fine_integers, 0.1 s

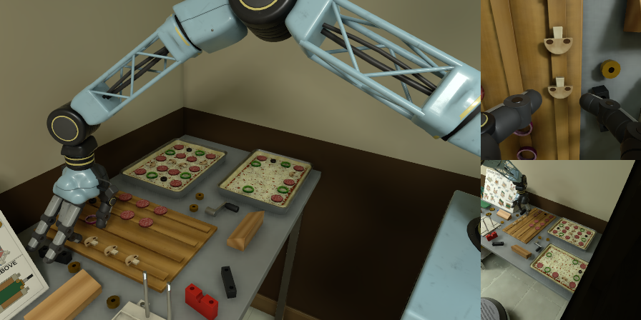R 852 233 946, 0 2 -100, -12 99 2, 44, tips 0 -35 176, 30 122 159, 0 33 178, -30 122 159. Camera 175 573 1515, 51 -72 -46, -79 -61 8
85159,23329,94553,-1926,31345,351,4433,0,-3486,17591,3034,12191,15949,0,3277,17805,-3034,12197,15944

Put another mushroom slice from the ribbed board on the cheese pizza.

85044,23291,93531,-1922,31341,360,4403,0,-3421,17585,3034,12578,15575,0,3270,17798,-3034,12555,15591
